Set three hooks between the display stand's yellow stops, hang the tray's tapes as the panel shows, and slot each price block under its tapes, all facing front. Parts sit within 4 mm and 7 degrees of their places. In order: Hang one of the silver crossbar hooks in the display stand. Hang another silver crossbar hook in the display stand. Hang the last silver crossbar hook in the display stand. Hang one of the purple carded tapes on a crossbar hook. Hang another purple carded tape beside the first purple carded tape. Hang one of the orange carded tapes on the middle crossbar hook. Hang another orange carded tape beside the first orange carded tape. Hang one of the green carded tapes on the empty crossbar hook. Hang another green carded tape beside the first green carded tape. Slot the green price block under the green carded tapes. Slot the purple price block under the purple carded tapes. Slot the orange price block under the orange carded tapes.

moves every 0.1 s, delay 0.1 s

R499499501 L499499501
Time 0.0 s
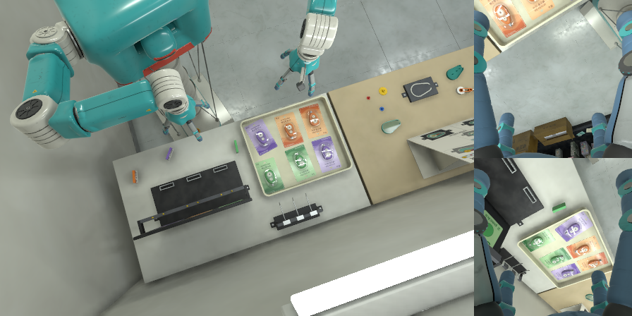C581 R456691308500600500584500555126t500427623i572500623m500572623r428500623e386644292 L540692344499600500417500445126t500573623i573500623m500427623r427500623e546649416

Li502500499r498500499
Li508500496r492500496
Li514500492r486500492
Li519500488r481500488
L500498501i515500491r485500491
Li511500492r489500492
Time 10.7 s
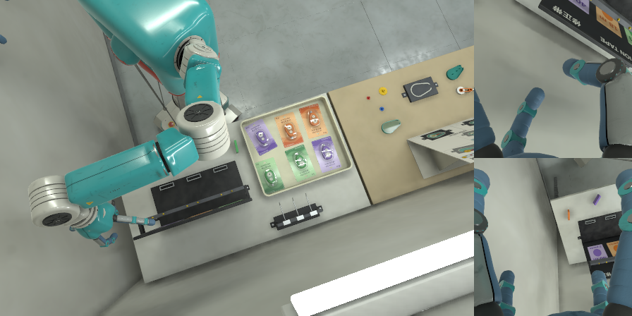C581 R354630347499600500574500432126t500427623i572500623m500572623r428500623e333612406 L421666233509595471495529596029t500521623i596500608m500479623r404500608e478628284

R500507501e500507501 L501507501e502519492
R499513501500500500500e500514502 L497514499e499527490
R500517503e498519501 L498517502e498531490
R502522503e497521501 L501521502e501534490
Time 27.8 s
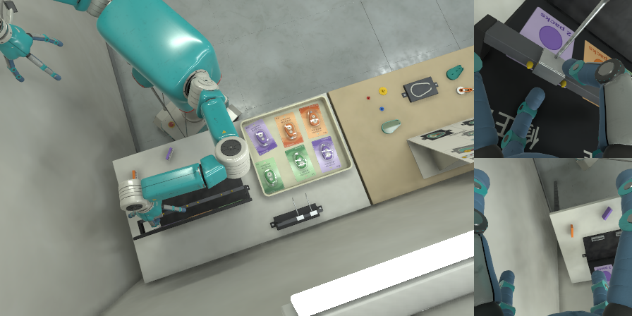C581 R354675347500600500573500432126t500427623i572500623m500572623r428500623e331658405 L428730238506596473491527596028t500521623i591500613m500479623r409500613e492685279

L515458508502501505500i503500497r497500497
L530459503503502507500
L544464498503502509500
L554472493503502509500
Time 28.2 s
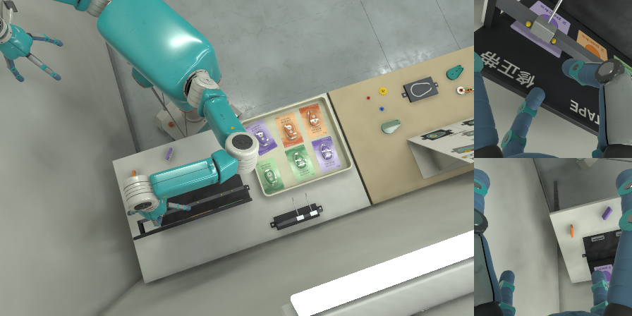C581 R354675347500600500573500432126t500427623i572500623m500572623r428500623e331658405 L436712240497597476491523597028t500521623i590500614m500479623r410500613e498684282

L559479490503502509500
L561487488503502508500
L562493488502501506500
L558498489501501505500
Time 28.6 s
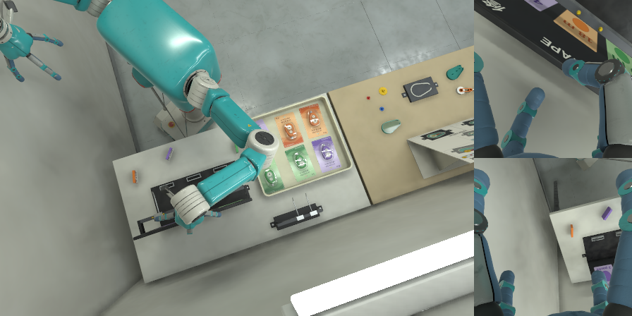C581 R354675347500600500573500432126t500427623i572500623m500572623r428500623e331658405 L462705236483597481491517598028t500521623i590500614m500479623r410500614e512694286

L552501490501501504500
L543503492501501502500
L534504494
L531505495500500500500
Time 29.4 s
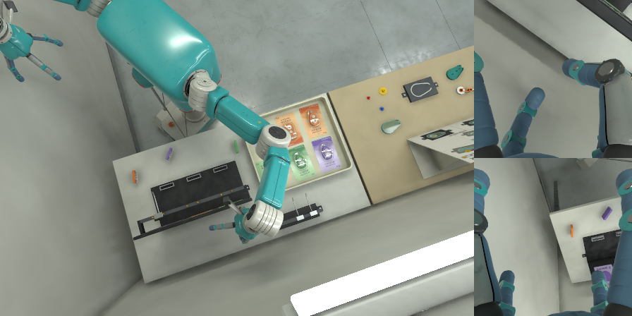C581 R354675347500600500573500432126t500427623i572500623m500572623r428500623e331658405 L500710229476596484492515599028t500521623i590500614m500479623r410500614e523704293

L555527495499499495500
L553531497498499494500
L551535499497499493500
L548539500497499492500
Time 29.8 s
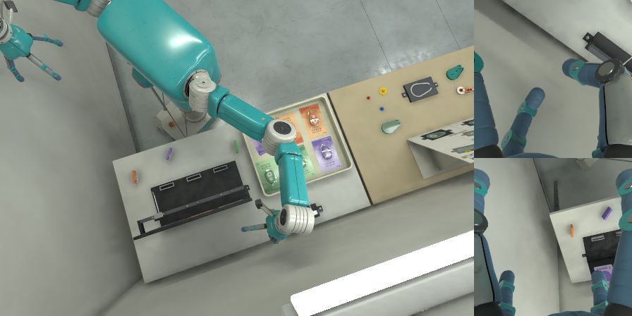C581 R354675347500600500573500432126t500427623i572500623m500572623r428500623e331658405 L524723227483597481492518598028t500521623i590500614m500479623r410500614e528708298

L544543501497499491500
L540546503497498491500
L537548505496498491500
L535549505496499491500e511521521
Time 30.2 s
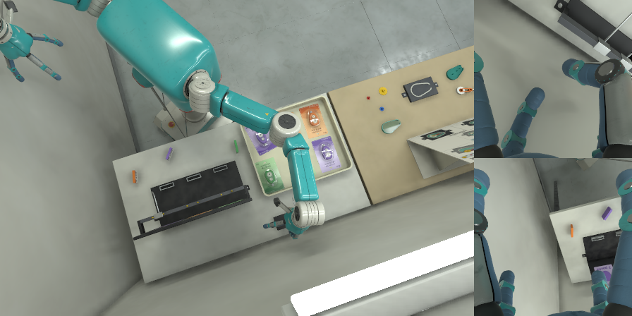C581 R354675347500600500573500432126t500427623i572500623m500572623r428500623e331658405 L544744228496597477493523597028t500521623i590500614m500479623r410500614e534714307

L531550505497499492500e508522517
L527548505498499493500
L522542504498499495500
L517533503499499497500
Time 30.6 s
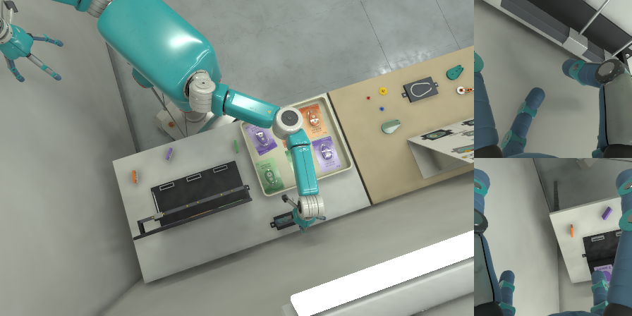C581 R354675347500600500573500432126t500427623i572500623m500572623r428500623e331658405 L557766230508596473495528596028t500521623i590500614m500479623r410500614e538722314

L513525502499499498500e501502503
L508515502e501497503
L504505502500500499500
hold
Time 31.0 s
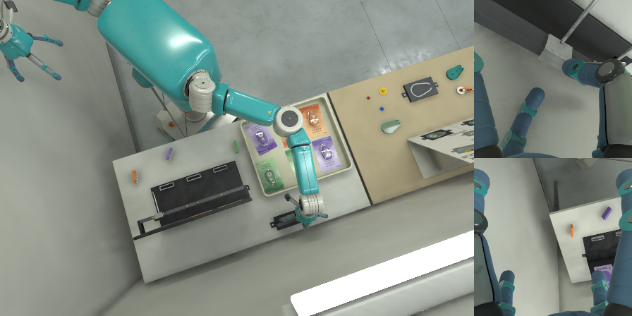C581 R354675347500600500573500432126t500427623i572500623m500572623r428500623e331658405 L562775231510595472495529596028t500521623i590500614m500479623r410500614e539724316

L500499500
hold
L499503500
L498513500500500501500e500498497
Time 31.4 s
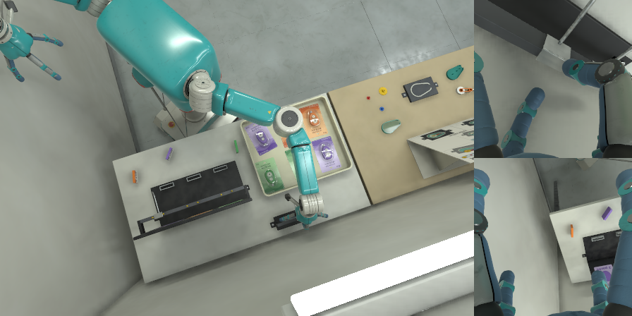C581 R354675347500600500573500432126t500427623i572500623m500572623r428500623e331658405 L562776231511595472495529596028t500521623i590500614m500479623r410500614e539724316

L498518500501500501500e499497496
L499515500e499500497
L500509500
hold
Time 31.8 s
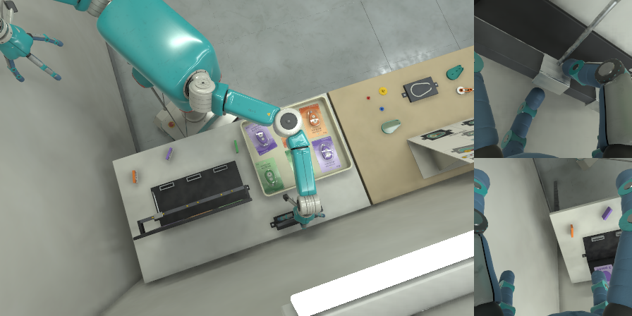C581 R354675347500600500573500432126t500427623i572500623m500572623r428500623e331658405 L561783230510596473495528596028t500521623i590500614m500479623r410500614e538723315

hold
hold
L500499501t500497500i506500495m500503500r494500495
Lt500495500m500505500
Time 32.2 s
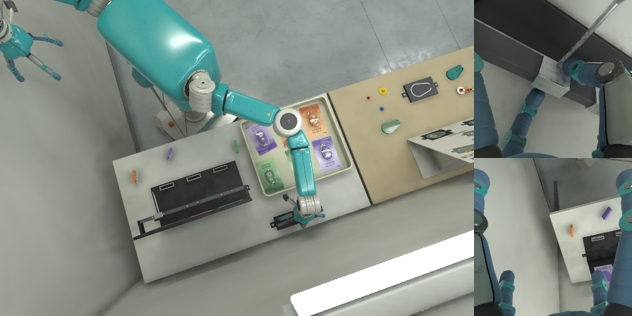C581 R354675347500600500573500432126t500427623i572500623m500572623r428500623e331658405 L561783230510596473495528596028t500521623i590500614m500479623r410500614e538724315

Lt500495500
Lt500495500m500505500
Lt500500499m500505500
Lt500499500m500503500
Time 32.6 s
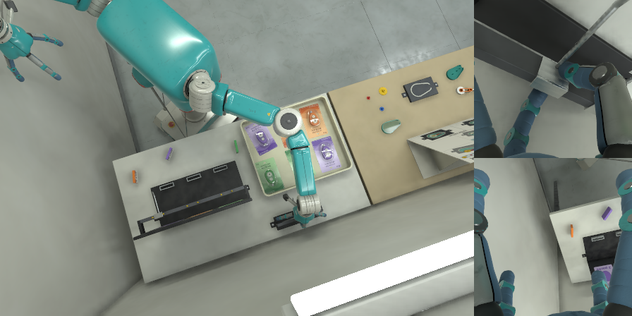C581 R354675347500600500573500432126t500427623i572500623m500572623r428500623e331658405 L562783231510596473495528596018t500516624i596500609m500484623r404500609e538724315

Lt500491496m500510495r501500500
Lt500482491i497500503m500521486r503500503
Lt500477485i494500505m500529478r505500504
L500497500i493500505m500527479r505500504
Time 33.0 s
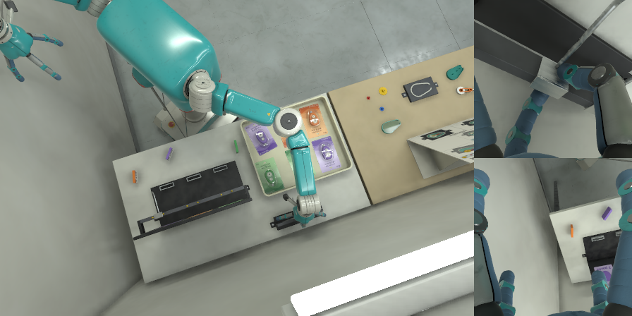C581 R354675347500600500573500432126t500427623i572500623m500572623r428500623e331658405 L562783231510596473494528596013t500514623i595500610m500488622r406500610e538724315

L500494499t500477484i494500504m500530476r505500504
L500489499t500474481i495500504m500534470r505500504
L500483499t500472478i494500504m500536466r506500504
L500477500r506500504
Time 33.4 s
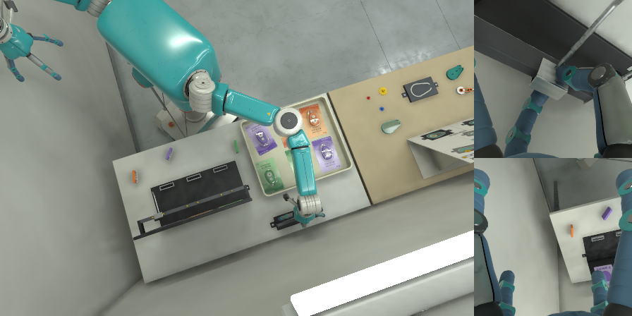C581 R354675347500600500573500432126t500427623i572500623m500572623r428500623e331658405 L561781231510596473494527596011t500513622i588500615m500488621r411500615e538723315

L500471501500499500500i495500503m500535468r506500504
L499464505503496500500i495500503m500534469r506500503
L497457509504494500500i495500503m500534470
L495449514505492500500
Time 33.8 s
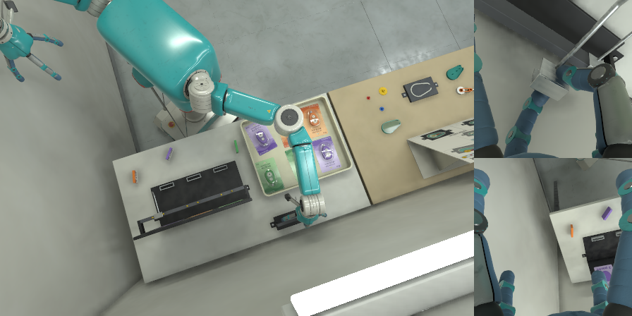C581 R354675347500600500573500432126t500427623i572500623m500572623r428500623e331658405 L561767232511596476490525596011t500513622i581500619m500489620r419500619e538718316

L492444518506491500500i498500501r504500502
L489443520506491500500e498486502
L486443520505492499500
L483444520505493499500
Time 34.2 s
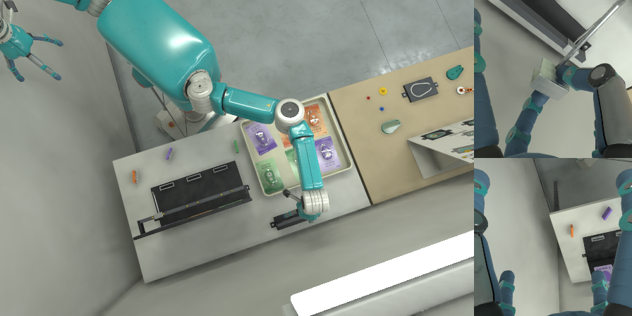C581 R354675347500600500573500432126t500427623i572500623m500572623r428500623e331658405 L557743240514598485478518596011t500513622i578500621m500489621r423500621e538711317

L480445520504494499500e494476502
L477445519502495499500e491467507
L473447519501497499500e488463509
L468449517e487466509
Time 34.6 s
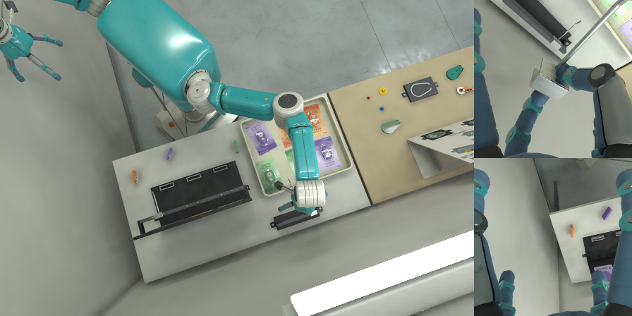C581 R354675347500600500573500432126t500427623i572500623m500572623r428500623e331658405 L547719249517598491470514594011t500513622i578500621m500489621r424500622e535700318

L464451516499500499500e488473506
L459456514497501499500t500471477i499500500m500533471r501500500e488476507
L454461512495503499500e486476509
L448468510494505498500e489482508
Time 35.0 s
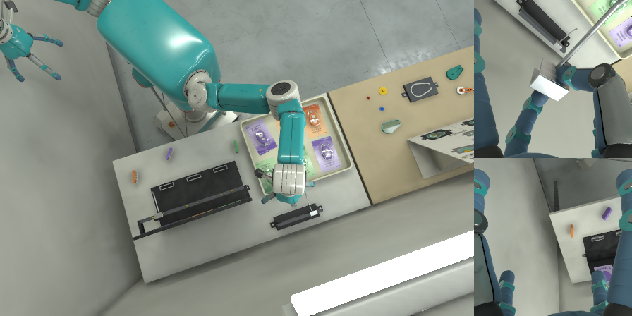C581 R354675347500600500573500432126t500427623i572500623m500572623r428500623e331657405 L531699255519598488471517594011t500513622i578500621m500489621r424500622e530687322

L444477508492506498500i498500501e493489503
L442490504491508499500e496495500
L441501501491509499500
L442513498491508499500
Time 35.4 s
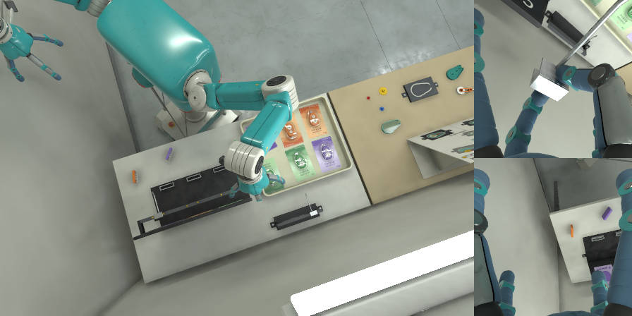C581 R354675347500600500573500432126t500427623i572500623m500572623r428500623e331658405 L506692257520595475481529594010t500513622i576500622m500489621r425500622e526681324

L445523496491507500500e501507485
L449531494492507500500
L453537492494506500500
L459540493495505500500
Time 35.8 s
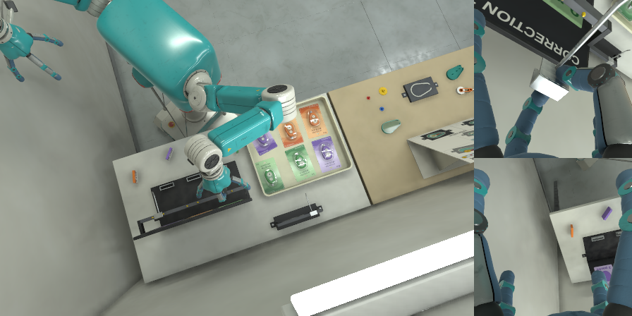C581 R354675347500600500573500432126t500427623i572500623m500572623r428500623e331658405 L482704255519590461492541591010t500513622i576500622m500489621r425500622e525683318

L465540494496504500500
L473534495497502500500t500471476m500533472
L480527495498501500500e493502486
L485520496499501500500
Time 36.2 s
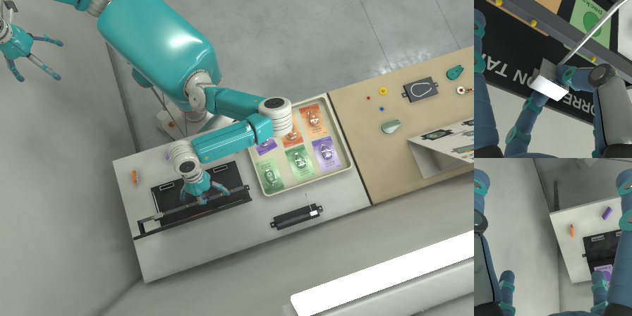C581 R354675347500600500573500432126t500427623i572500623m500572623r428500623e331658405 L468720252518588455496546589010t500513622i576500622m500489621r425500622e523685309

L489515498499501500500
L495508499
hold
hold
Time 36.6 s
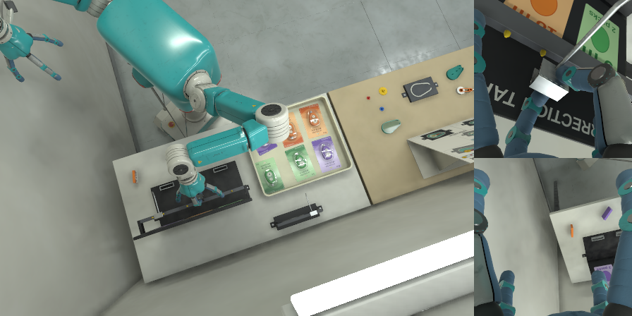C581 R354675347500600500573500432126t500427623i572500623m500572623r428500623e331658405 L464726251518587454497547588010t500513622i575500622m500489621r425500622e521686305

L500498501
hold
L499499500
L491501497499499501500
